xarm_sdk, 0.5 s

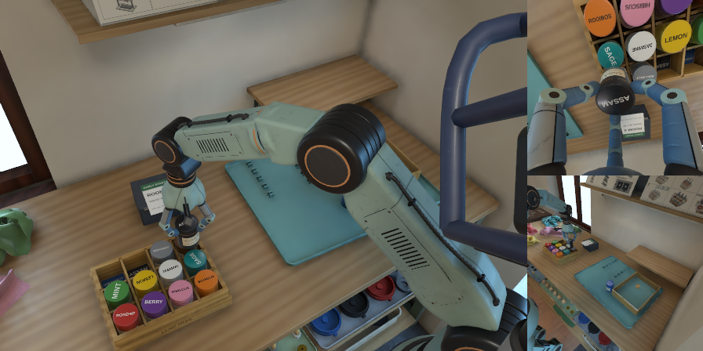R 582 169 170, 0 0 -100, 84 54 0, 46, tips 0 -31 145, 27 16 146, -26 15 146. Base. Camera 15 490 974, 50 -50 -71, -66 -75 5
arm.set_servo_cartesian([582.3, 168.8, 170.2, 180.0, 0.1, 122.9])
arm.set_gripper_position(277)
arm.move_thumb(0.0, -31.1, 145.2)
arm.move_index(27.4, 16.0, 145.9)
arm.move_middle(-26.4, 15.5, 145.7)
base.move(0.0, 0.0, 0.0)

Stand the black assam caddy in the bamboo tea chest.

arm.set_servo_cartesian([623.1, 271.3, 169.5, 179.6, -0.3, 122.9])
arm.set_gripper_position(190)
arm.move_thumb(0.0, -3.4, 131.9)
arm.move_index(-8.3, -4.7, 123.3)
arm.move_middle(8.4, -4.8, 123.8)
